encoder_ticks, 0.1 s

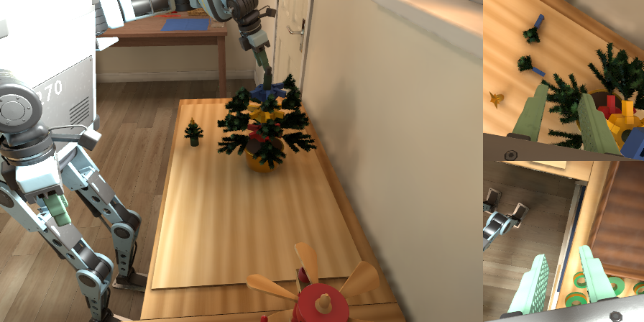R joints 116 78 -91 132 -83 94 12, 335 -339 297, 0 1 -100, 68 -74 0, 34. L joints 113 56 -91 97 -107 90 76, 555 378 312, 29 22 -93, 58 -81 -1, 34. Torso joints 478. Base. Camera 727 -642 700, -19 77 -61, 97 23 0
3369,2935,1013,3551,1107,3123,2182,34,3331,2686,1017,3154,828,3068,2915,34,478,0,0,2048

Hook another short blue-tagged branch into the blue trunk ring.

3369,2935,1013,3550,1106,3123,2181,34,3270,2733,1006,3104,790,2959,2804,34,479,0,0,2048
